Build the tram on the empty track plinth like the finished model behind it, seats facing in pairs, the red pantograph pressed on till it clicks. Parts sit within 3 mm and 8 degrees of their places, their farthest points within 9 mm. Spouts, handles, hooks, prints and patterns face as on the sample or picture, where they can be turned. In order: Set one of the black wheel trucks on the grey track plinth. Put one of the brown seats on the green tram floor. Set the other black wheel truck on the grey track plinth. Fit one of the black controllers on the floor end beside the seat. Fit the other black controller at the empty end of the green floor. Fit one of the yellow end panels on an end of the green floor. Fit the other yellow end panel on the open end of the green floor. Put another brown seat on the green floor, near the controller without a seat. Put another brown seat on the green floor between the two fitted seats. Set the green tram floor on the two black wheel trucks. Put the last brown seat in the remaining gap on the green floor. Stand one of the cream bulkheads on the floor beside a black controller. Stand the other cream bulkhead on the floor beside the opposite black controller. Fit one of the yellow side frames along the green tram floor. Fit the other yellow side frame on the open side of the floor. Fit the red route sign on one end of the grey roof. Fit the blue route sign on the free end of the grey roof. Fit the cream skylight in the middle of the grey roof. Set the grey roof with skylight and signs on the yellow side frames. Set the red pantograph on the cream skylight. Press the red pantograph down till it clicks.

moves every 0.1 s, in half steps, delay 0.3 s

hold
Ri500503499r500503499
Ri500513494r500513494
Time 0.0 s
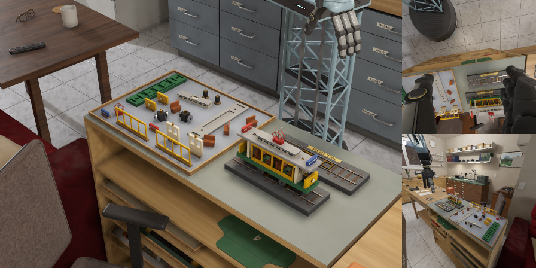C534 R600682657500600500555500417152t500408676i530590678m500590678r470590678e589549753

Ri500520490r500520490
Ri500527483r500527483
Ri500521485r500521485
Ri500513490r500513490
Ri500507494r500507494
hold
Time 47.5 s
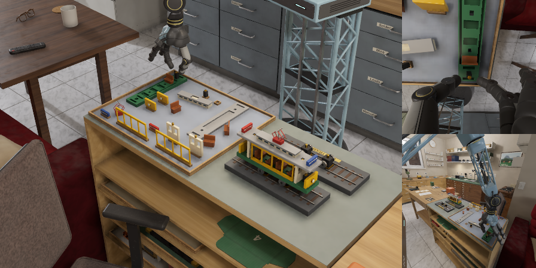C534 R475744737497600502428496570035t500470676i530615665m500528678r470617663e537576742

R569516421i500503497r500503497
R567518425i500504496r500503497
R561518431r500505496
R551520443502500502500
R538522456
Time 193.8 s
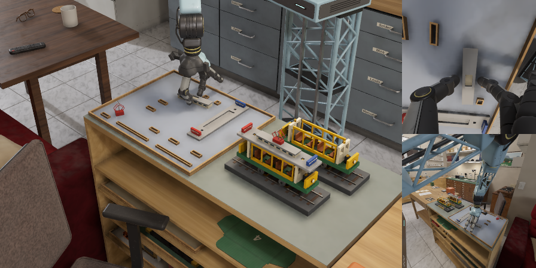C534 R492755698501600502559498581037t500468676i530625657m500529678r470625657e498598771

Rt500505500m500494500
Rt500502499m500496498
Rt500507497i500495504m500488495r500497502
Rt500513495i500493506m500481492r500493506
Rt500515495i500493506m500479492r500493506
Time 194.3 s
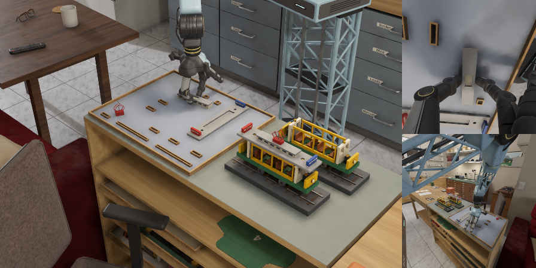C534 R492755698501600502559498581026t500473676i530625657m500523679r470625657e498598771

Ri500492506m500479492r500492506
Ri500492506r500492506
Ri500492506r500492506
R500490498i500492505r500492505
R502472498i500492505r500492505
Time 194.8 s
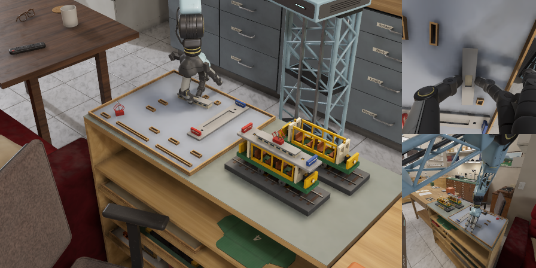C534 R492755698501600502559498581024t500474675i530615665m500522678r470615665e498598771

R508458488500508500500i500493504
R520456472502526500500i500493504r500494503
R526466458504544498500
R528478454504558498500i500495502r500495502
R524490460502566496500r500495502
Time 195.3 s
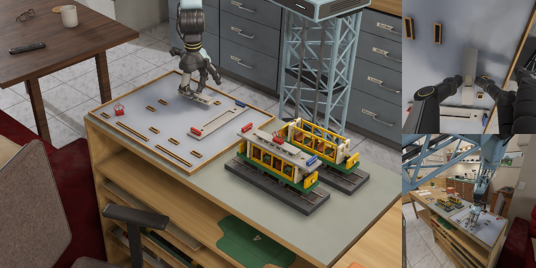C534 R493749697501600502562498578024t500474675i530604672m500522678r470605672e499595772

R524496462502568496500i500497501r500495502
R524498460502566496500i500497501
R526498460502566496500
R524498460502566496500
R524500462500566496500
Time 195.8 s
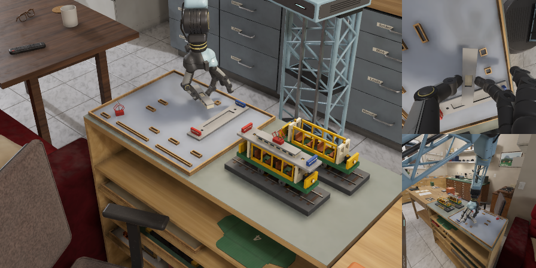C534 R500745686505600503594494535024t500474675i530597675m500522678r470596675e506591762

R524502462500566496500
R526500460500568496500
R524500462498566494500
R524500464498562496500
R522502466498554496500
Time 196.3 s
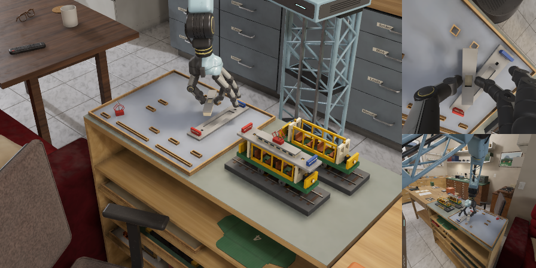C534 R506746675509600499597491476024t500474675i530595676m500522678r470595676e512590752

R524506466498542498500
R520512472498526498500
R512516482
R506516490500502500500
R502512496500500500500
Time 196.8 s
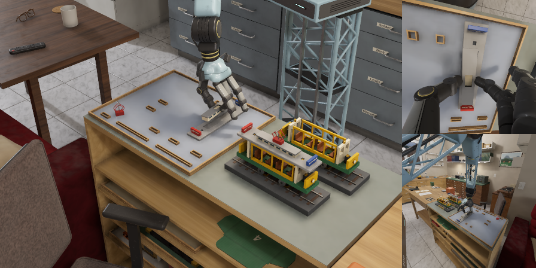C534 R512747666511599492575487435024t500474675i530595676m500522678r470595676e519589744

R500506498
hold
hold
hold
hold
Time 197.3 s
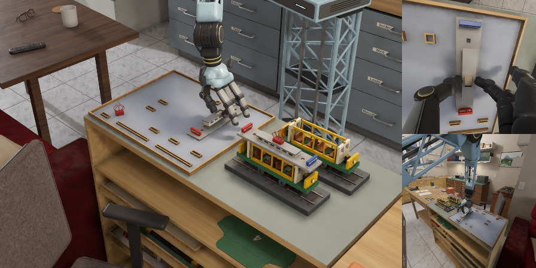C534 R513750664511599492573487433024t500474675i530595676m500522678r470595676e519592741

R500502502
R500506502498502500500
R500508502
R498508502
R498508502
R494508500502500502500
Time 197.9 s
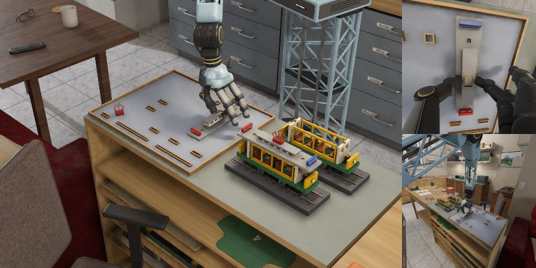C534 R513751664511599491572486432024t500474675i530595676m500522678r470595676e519592741

R494508500504500504500
R500508498506500508500
R504508498508500512500
R508510498508500514500
R508510498508500512500
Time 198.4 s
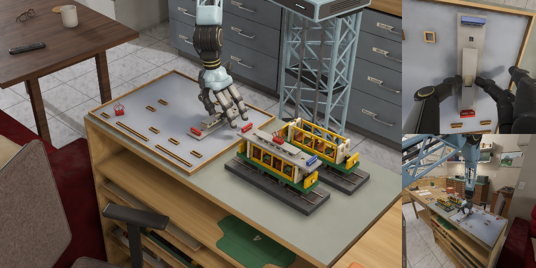C534 R512753664509599493572488432024t500475675i530595676m500522678r470595676e519593739

hold
hold
hold
R502502502
R502496502
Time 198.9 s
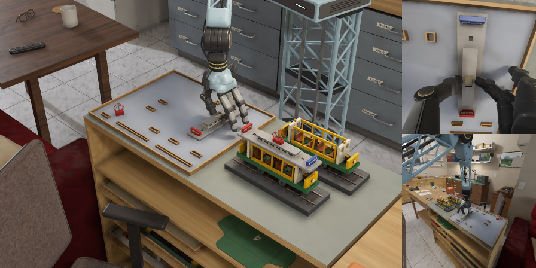C534 R513753664500600498573498431024t500475675i530595676m500522678r470595676e529591732

R502496502
R502494500
R502496500
hold
hold
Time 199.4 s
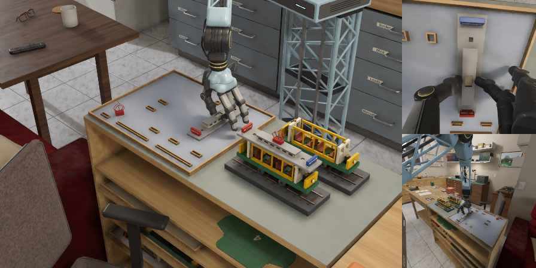C534 R513753664501600498573498432024t500475675i530595676m500522678r470595676e529591732

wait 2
R502498500
R502500500
R502502500
R500506500
R500508500
R500508500
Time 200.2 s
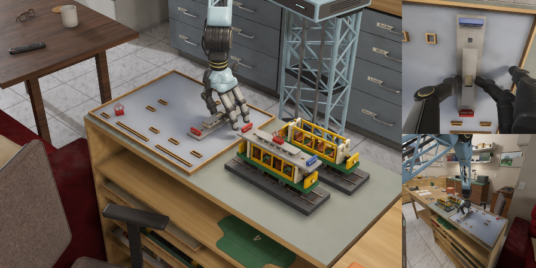C534 R514752664501600498573498432024t500475675i530595676m500522678r470595676e529590732

R502510500
hold
R502508502
hold
hold
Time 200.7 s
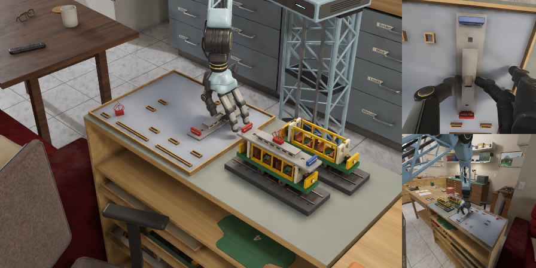C534 R514754664501600498573498432024t500474675i530595676m500522677r470595676e529591731

hold
R500504500
R500500498
R498500498
hold
R498504500
R500506500
R500508500
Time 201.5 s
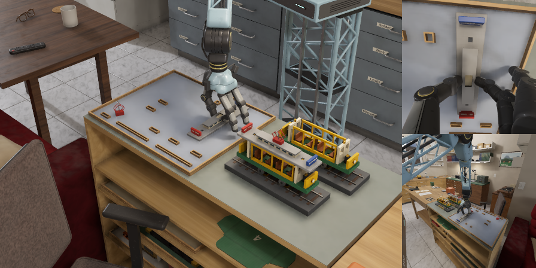C534 R513753663501600498573498432024t500474675i530595676m500522677r470595676e529591731

R500510500
hold
R502510502
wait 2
R500510502500500502500t500520492i500501500m500470487
R502510500500500506500t500523491m500465484
R502512500502500508500i500499500
R502514500502500508500t500523491
R502516502500500502500m500465484
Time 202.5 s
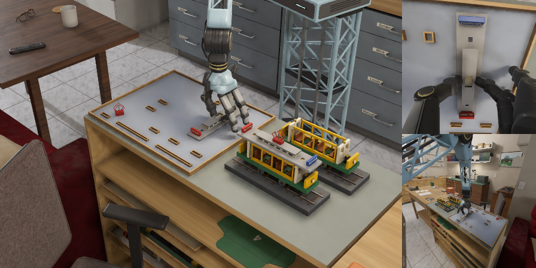C534 R513754663500600498573498432024t500475675i530595676m500522677r470595676e529592731

R500518502496500496500
R500518502496500494500
R500520502
hold
hold
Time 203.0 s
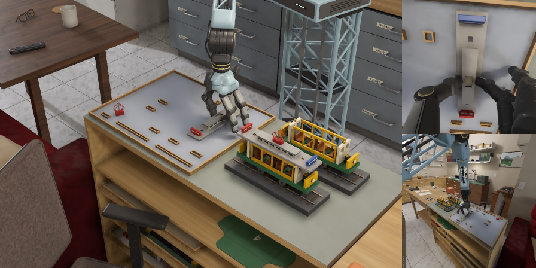C534 R513754663496600498573501432023t500475675i530594676m500521677r470595676e532591729

R500510502500500496500t500512496m500481493
R500502500502500494500t500501500m500499500
R500498500t500499500m500500501
R500496500m500501500
R502496502t500500499
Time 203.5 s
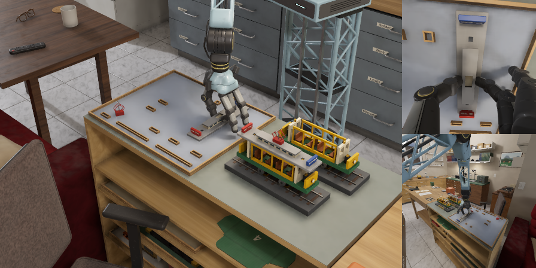C534 R513754663498600497573499432023t500475675i530594676m500522677r470595676e531591730

R500496502t500499499i500502499m500501499r500502499
Rt500496500m500504500
hold
Rt500498500i500503499m500503500r500503499
Rt500499501i500513493m500502500r500514493
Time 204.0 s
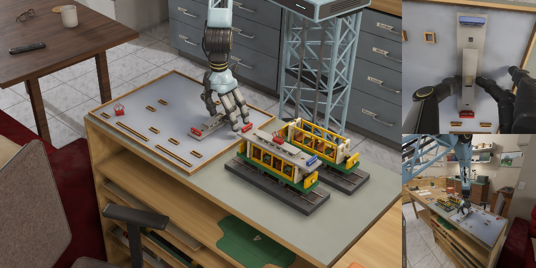C534 R513753663500600498573498432028t500473675i530594676m500525678r470595676e529591732

Ri500528482m500499500r500527482
Rt500503501m500496500
Rt500504500i500515489
R500500500t500505500m500496500
Rt500505500m500496500
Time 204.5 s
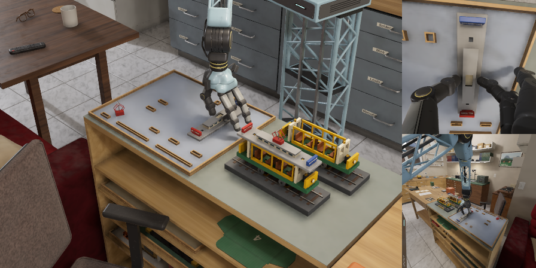C534 R513753663500600498573498432035t500469675i530610668m500528678r470611668e529591732

Rt500504500m500501500
Rt500504499i500499501m500494498
Rt500512496i500494505m500480493r500494505
Rt500520492i500493506m500467486r500493506
Rt500522491i500492506m500466484r500492506
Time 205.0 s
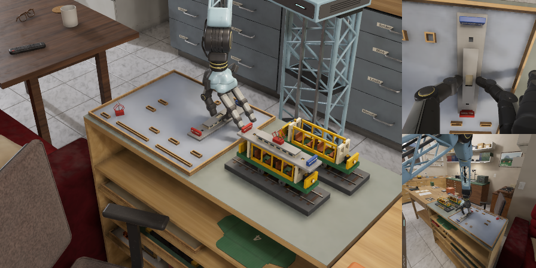C534 R513753663500600498573498432027t500474676i530624657m500525678r470624657e529591732

Rt500523490i500492506m500466484r500492506
Ri500492506r500492506
Ri500492505r500492505
R502502500500500502500i500492505r500492505
R502504500i500492505r500492505
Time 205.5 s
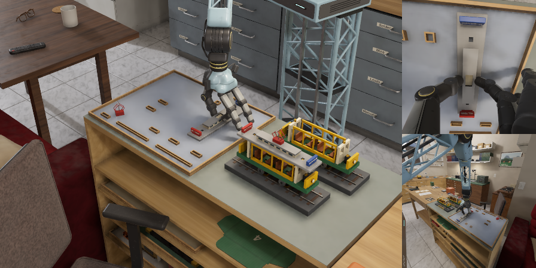C534 R513753663500600498573498432023t500476675i530614665m500522677r470614665e529591732

R502506500500500504500i500492505r500492505
R500510500i500492504r500492504
R500512500t500522491r500493503
R500516500i500496502r500494502
R500514500500500498500i500496501
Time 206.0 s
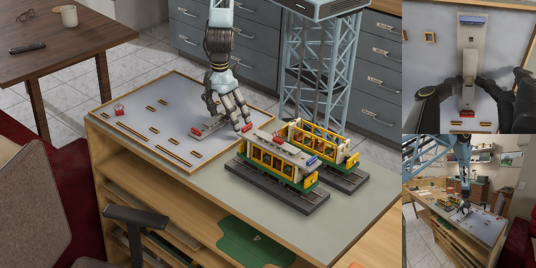C534 R514753663498600497573499432023t500476675i530602673m500522677r470602673e530591731

hold
hold
R500492500
R504470498500502500500
R518440486500506500500
